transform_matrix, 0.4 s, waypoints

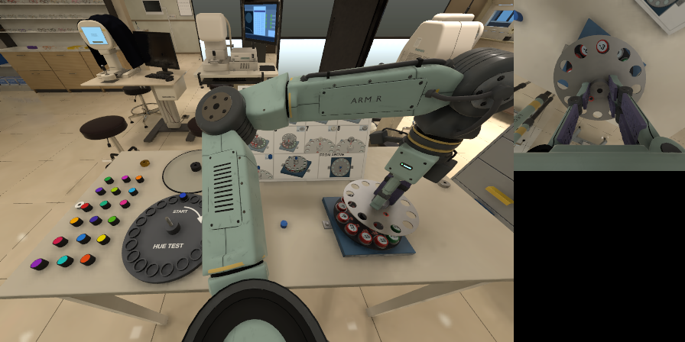R 471 -297 118, 0 0 -100, 56 -83 0, 29. Base. Camera 238 -2 433, 72 -2 -69, -3 -100 0
matrix: 0.828 0.560 0.000 0.471 0.560 -0.828 0.001 -0.297 0.001 0.000 -1.000 0.118; gripper: 0.029
base: 0.000 0.000 0.000

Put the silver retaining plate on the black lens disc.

matrix: 0.828 0.560 0.000 0.471 0.560 -0.828 0.000 -0.297 0.000 0.000 -1.000 0.102; gripper: 0.020
